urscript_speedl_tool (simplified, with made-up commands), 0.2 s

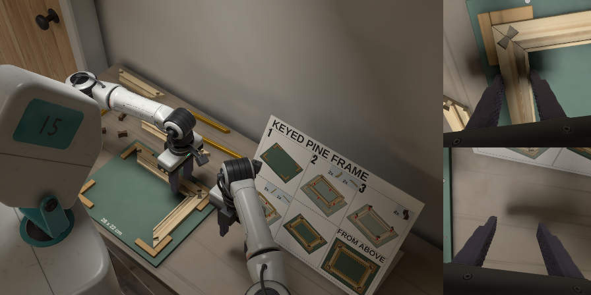R 26 1132 695, 0 100 0, 78 0 -63, 64. L -124 1192 914, -6 100 6, -63 1 -78, 42. Base. Camera 2071, -1 75 66, 100 1 0

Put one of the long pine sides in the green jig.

right: speedl(in_tool([0.000, 0.000, 0.000, 0.00, 0.00, 0.00]), a=5)
right: rq_move(127)
left: speedl(in_tool([-0.003, 0.001, 0.011, -0.01, 0.08, 0.01]), a=5)
left: rq_move(252)
set_base([0.000, 0.000, 0.00])
